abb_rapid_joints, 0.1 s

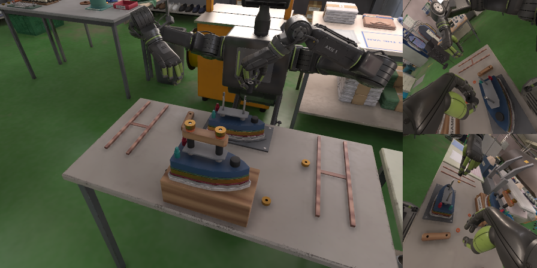R joints 129 65 -101 100 130 -79 -25, 407 -240 222, -5 2 -100, 40 91 0, 15, tips 15 32 124, 24 62 126, 6 62 125, -9 40 66, -21 39 59. L joints 109 38 -71 106 116 -75 -2, 375 33 236, 1 -2 -100, -19 98 -2, 11, tips 16 -33 124, 24 -58 125, 6 -59 125, -10 -42 56, -22 -42 51. Torso joints 235. Base. Camera 1165 142 667, -72 -26 -64, -34 94 0
T_ROB_R: MoveAbsJ [128.5,64.7,-100.6,100.5,130.1,-78.7,-25.4], vmax, fine, tool0;
T_ROB_R: g_MoveTo 15.3;
T_ROB_R: Set_thumb [14.6,31.7,124.2];
T_ROB_R: Set_index [23.9,61.9,125.6];
T_ROB_R: Set_middle [6.4,62.2,125.0];
T_ROB_R: Set_ring [-9.5,40.0,65.7];
T_ROB_R: Set_little [-21.4,38.7,59.3];
T_ROB_L: MoveAbsJ [109.1,37.6,-71.5,106.5,115.9,-74.9,-2.3], vmax, fine, tool0;
T_ROB_L: g_MoveTo 10.7;
T_ROB_L: Set_thumb [15.6,-33.2,123.7];
T_ROB_L: Set_index [23.7,-58.5,125.2];
T_ROB_L: Set_middle [5.5,-59.3,124.6];
T_ROB_L: Set_ring [-10.0,-42.1,55.9];
T_ROB_L: Set_little [-22.0,-41.9,51.0];
Set_torso [235.3];
Set_base [0.0,0.0,0.0];

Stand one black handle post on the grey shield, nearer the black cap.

T_ROB_R: MoveAbsJ [128.5,64.7,-100.6,100.5,130.1,-78.6,-25.4], vmax, fine, tool0;
T_ROB_R: Set_thumb [14.7,31.6,124.2];
T_ROB_R: Set_index [23.9,61.8,125.6];
T_ROB_R: Set_middle [6.6,61.7,125.1];
T_ROB_R: Set_little [-21.2,38.7,59.4];
T_ROB_L: MoveAbsJ [110.1,36.9,-72.3,108.7,116.6,-72.7,-0.5], vmax, fine, tool0;
T_ROB_L: g_MoveTo 0.0;
T_ROB_L: Set_thumb [16.4,-46.4,119.5];
T_ROB_L: Set_index [21.9,-51.2,122.2];
T_ROB_L: Set_middle [6.2,-52.1,121.1];
T_ROB_L: Set_ring [-10.2,-42.3,55.8];
T_ROB_L: Set_little [-21.6,-41.9,50.9];
Set_base [-0.2,-0.2,0.0];
